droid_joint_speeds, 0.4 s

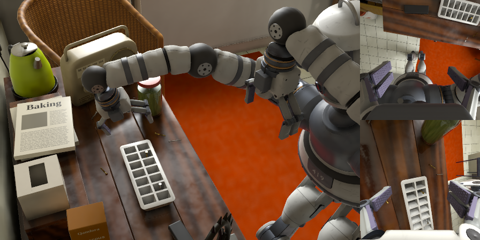R joints 150 15 -8 42 -13 -101 -88, 469 -400 123, -37 -9 -92, -88 34 32, 120. L joints 170 -1 94 68 -38 -109 80, 276 -55 330, 0 0 -100, 0 -100 0, 120. Torso joints 359. Camera 798 413 930, -39 -63 -67, -85 52 1

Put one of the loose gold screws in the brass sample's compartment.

[-0.16, 0.20, 1.04, -0.18, -0.73, 0.18, -0.21, 0.00, 0.00, 0.00, 0.00, 0.00, 0.00, 0.00, 0.00, 0.00, -0.001]
